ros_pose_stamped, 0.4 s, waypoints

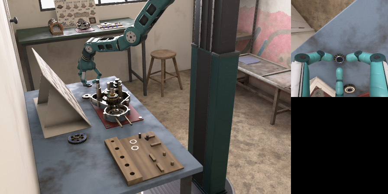R 399 -417 813, -1 0 -100, -43 90 0, 39, tips 0 -28 137, 24 14 136, -24 14 137. Base. Camera 714 1111 1451, -36 -83 -43, -91 41 -3
pose: {position: {x: 0.3987, y: -0.4175, z: 0.8135}, orientation: {x: 0.220, y: -0.976, z: -0.001, w: 0.003}}
gripper: {position: 0.0391}
thumb: {thumb_x: 0.0000, thumb_y: -0.0279, thumb_z: 0.1369}
index: {index_x: 0.0240, index_y: 0.0139, index_z: 0.1363}
middle: {middle_x: -0.0242, middle_y: 0.0139, middle_z: 0.1367}
base: {forward: 0.0000, left: 0.0000, turn_left: 0.000}

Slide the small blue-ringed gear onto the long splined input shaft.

pose: {position: {x: 0.3981, y: -0.4171, z: 0.8036}, orientation: {x: 0.220, y: -0.976, z: 0.001, w: 0.003}}
gripper: {position: 0.0395}
thumb: {thumb_x: 0.0000, thumb_y: -0.0278, thumb_z: 0.1369}
index: {index_x: 0.0238, index_y: 0.0144, index_z: 0.1362}
middle: {middle_x: -0.0242, middle_y: 0.0138, middle_z: 0.1368}
